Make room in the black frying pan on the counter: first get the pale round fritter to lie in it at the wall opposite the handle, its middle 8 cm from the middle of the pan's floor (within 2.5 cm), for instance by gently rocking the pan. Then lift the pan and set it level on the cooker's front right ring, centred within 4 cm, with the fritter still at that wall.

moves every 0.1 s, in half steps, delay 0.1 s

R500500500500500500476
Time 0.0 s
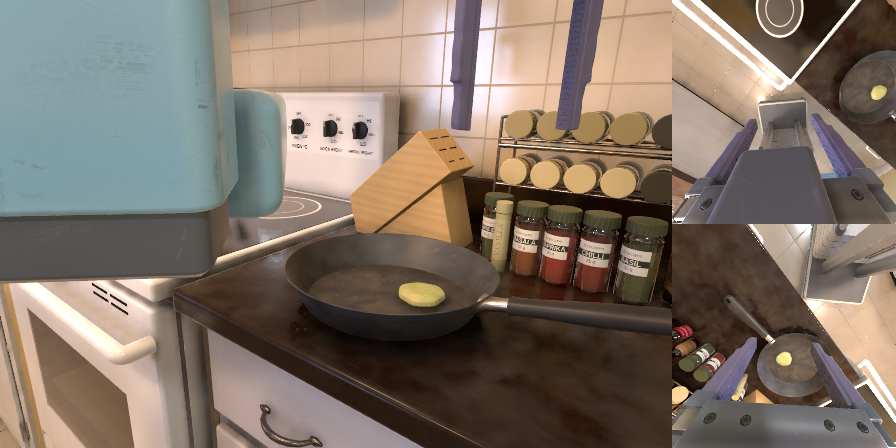C516 R537506342500600500401500490080e488393317 L429484387500600500600500510080e394397326

R501502501501504501500
R504504501501508501500
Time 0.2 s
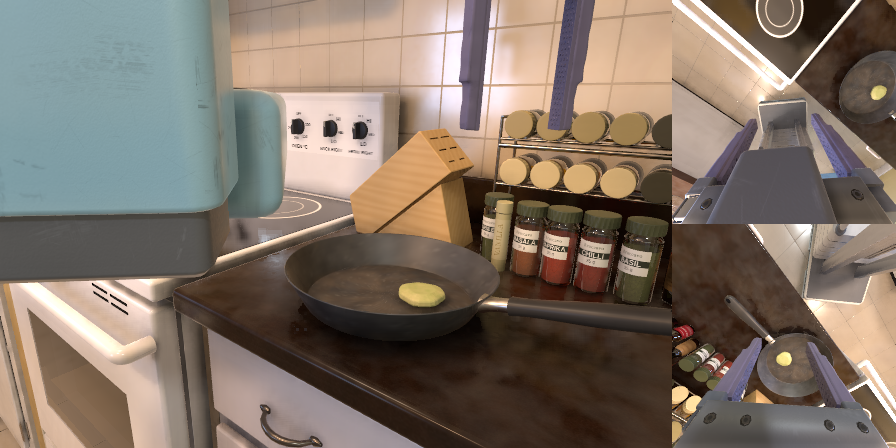C516 R537506342500600500401500490066e488393317 L429484387500600500600500510080e394397326

R510508504503520506500
R516512506506532508500
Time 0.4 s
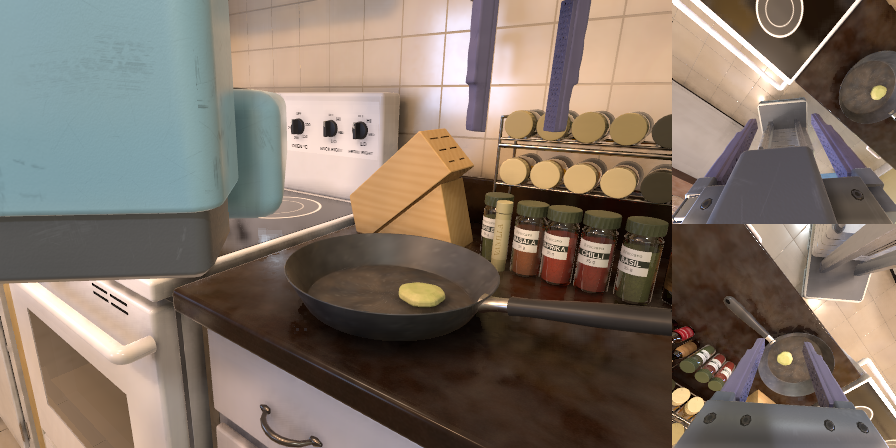C516 R537506342500600501400500493056e488393317 L429484387500600500600500510080e394397326

R522520509508548512500
R527526511509560517500
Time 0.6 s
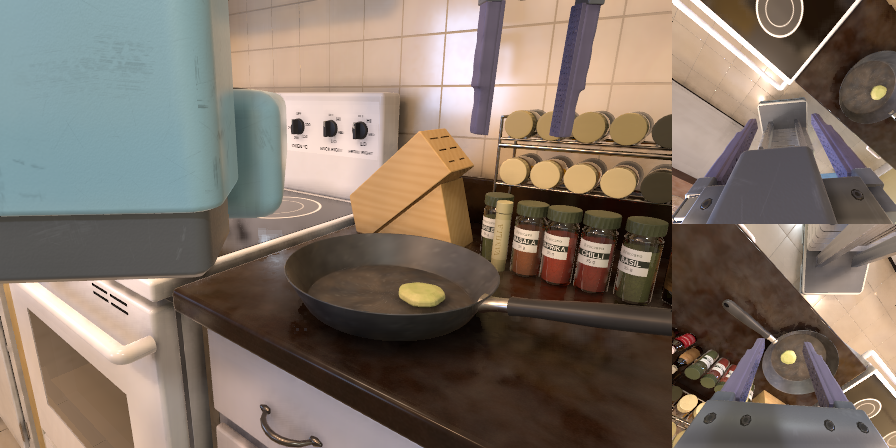C516 R538508342497600503400497503056e490394318 L429484387500600500600500510080e395397326

R530530514508568521500
R532532515508572524500
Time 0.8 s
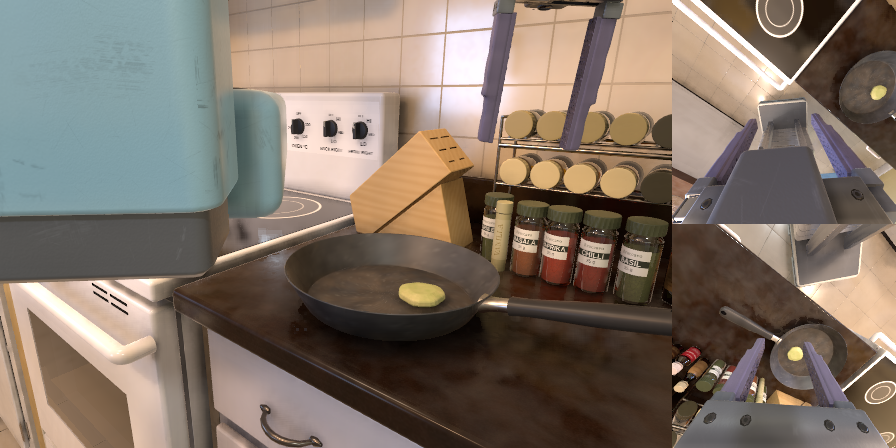C516 R541510343493600506403491521056e495395319 L429484387500600500600500510080e394397326

R530534514505574524500
R529536516504574525500
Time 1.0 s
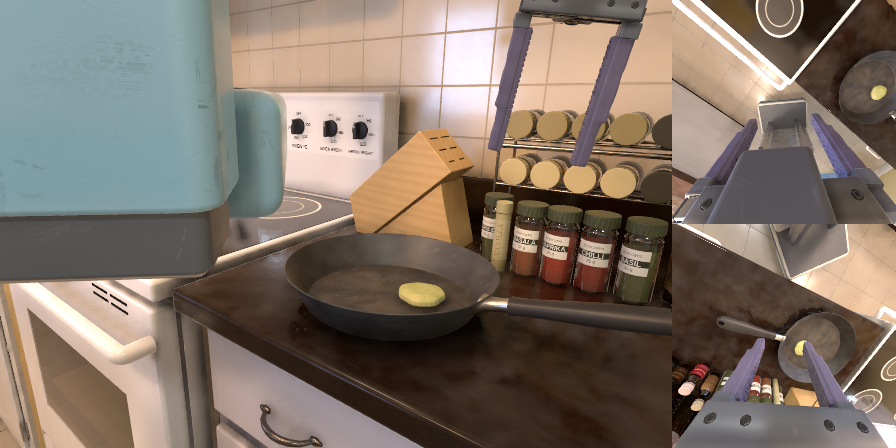C516 R543513345487599511410484541056e501397320 L429484387500600500600500510080e394397326

R529538516501574528500
R526538516500574530500
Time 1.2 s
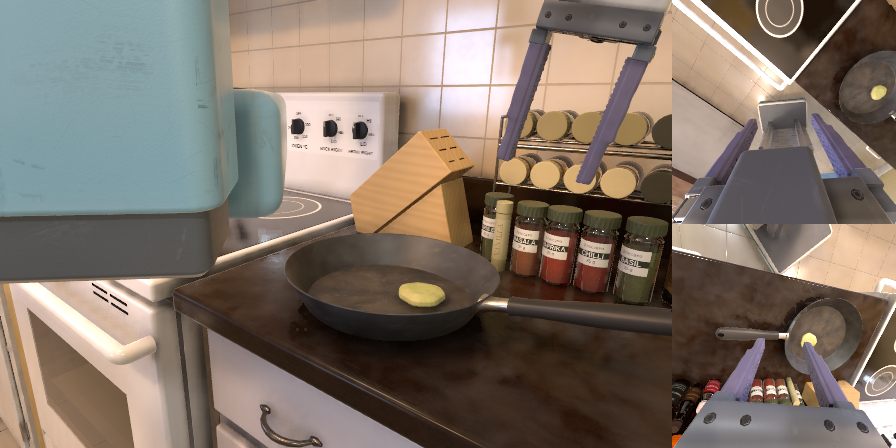C516 R546516346482597515423477559056e507400321 L429484387500600500600500510080e394397326

R523540516499572531500
R521540516497570533500
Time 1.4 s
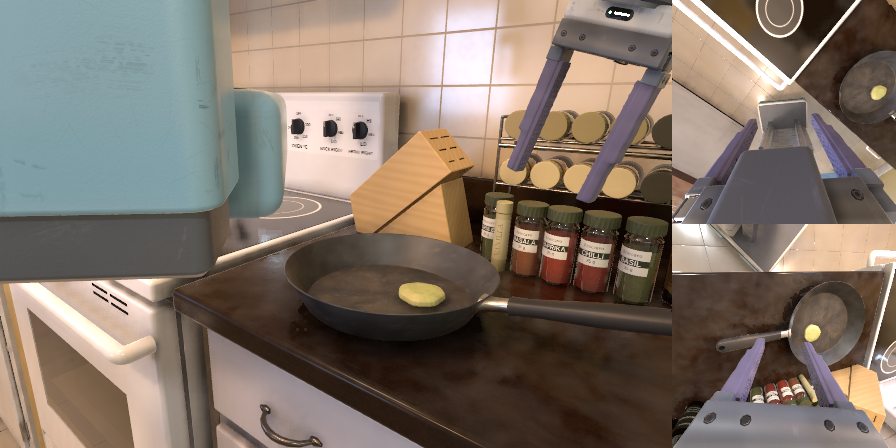C516 R548518347479596518435472571056e513404321 L429484387500600500600500510080e394397326

R519542518496570534500
R518542516493570537500
